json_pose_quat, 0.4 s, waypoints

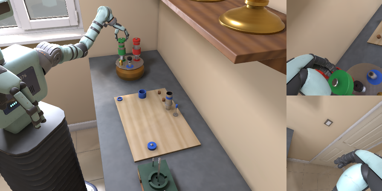R 496 -260 632, 0 0 -100, 100 0 0, 81, tips 13 -10 103, 18 89 104, 3 90 105. L 120 776 295, 1 -1 -100, -87 -49 0, 44, tips 13 -11 104, 21 -68 105, 6 -67 105. Base. Camera 841 -446 920, -33 71 -62, 91 42 0
{"right": {"position": [0.496, -0.260, 0.632], "rotation": [0.001, 0.707, 0.707, 0.000], "gripper": 0.081, "thumb": [0.013, -0.010, 0.103], "index": [0.018, 0.089, 0.104], "middle": [0.003, 0.090, 0.105]}, "left": {"position": [0.120, 0.776, 0.295], "rotation": [0.003, 0.863, -0.506, 0.007], "gripper": 0.044, "thumb": [0.013, -0.011, 0.104], "index": [0.021, -0.068, 0.105], "middle": [0.006, -0.067, 0.105]}, "base": [0.000, 0.000, 0.000]}

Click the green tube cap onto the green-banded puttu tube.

{"left": {"position": [0.096, 0.807, 0.281], "rotation": [0.002, 0.856, -0.516, 0.000], "gripper": 0.029, "thumb": [0.014, -0.025, 0.102], "index": [0.020, -0.060, 0.104], "middle": [0.005, -0.060, 0.103]}}
